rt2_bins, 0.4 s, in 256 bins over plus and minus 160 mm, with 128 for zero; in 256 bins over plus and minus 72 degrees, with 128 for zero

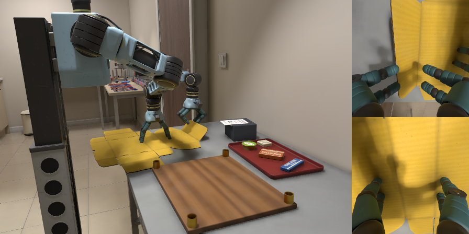R 315 122 15, 0 0 -100, -100 2 0, 112, tips 18 -65 132, 19 67 131, -19 65 131, -19 -64 132. L 510 153 48, -7 -1 -100, -99 -9 7, 39, tips 19 28 112, 19 -27 111, -19 -26 111, -19 28 113. Base. Camera 58 -1046 401, 29 93 -24, 95 -30 -4

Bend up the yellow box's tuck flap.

0 128 128 128 128 128 128 24 129 127 127 128 127 128 128 128 128 128 127 128 115 127 135 128 128 128 172 128 128 128 128 128 129 128 127 129 128 128 128 128 128 128
